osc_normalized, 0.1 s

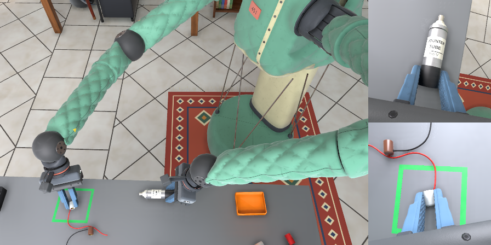R 1026 170 16, 17 47 -87, 94 -33 0, 15. L 754 314 21, 41 -28 -87, -57 -82 0, 29. Camera 899 625 933, -30 -47 -83, -84 55 -1

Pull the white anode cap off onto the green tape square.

[-0.005, -0.002, 0.002, 0.000, 0.000, 0.000, 0.35, 0.000, -0.005, -0.003, 0.009, -0.004, -0.001, 0.06]
